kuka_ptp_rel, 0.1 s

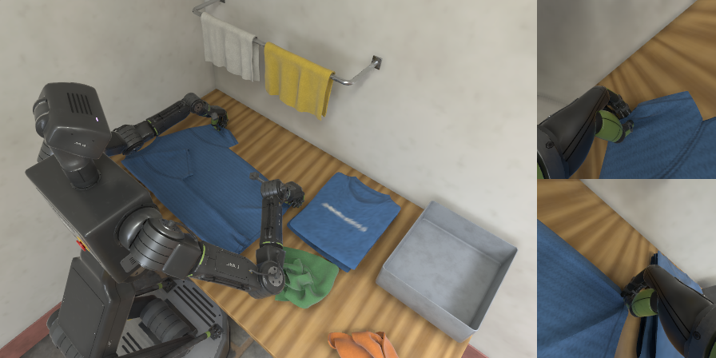R joints 36 36 -46 95 24 -67 43, 553 -199 816, 3 2 -100, 100 0 3, 0, tips 11 50 119, 18 56 125, 2 58 126, -13 50 122, -27 52 109. L joints 47 22 -25 54 29 -57 7, 673 293 814, 1 -1 -100, -100 0 -1, 8, tips 16 -39 121, 21 -60 124, 4 -64 124, -12 -61 122, -27 -63 110. Torso joints 433. Base. Camera -109 -690 1924, 48 43 -76, 66 -75 0

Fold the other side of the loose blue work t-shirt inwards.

L: PTP_REL {A1 -0.29, A2 0.09, A3 0.02, A4 0.36, A5 -0.05, A6 -0.03, A7 0.15}
L: GRIP(5.2)
L: SET_thumb({thumb_x -0.3, thumb_y -4.6, thumb_z -2.5})
L: SET_index({index_x 0.0, index_y 2.8, index_z -0.9})
L: SET_middle({middle_x 0.0, middle_y 1.8, middle_z -0.1})
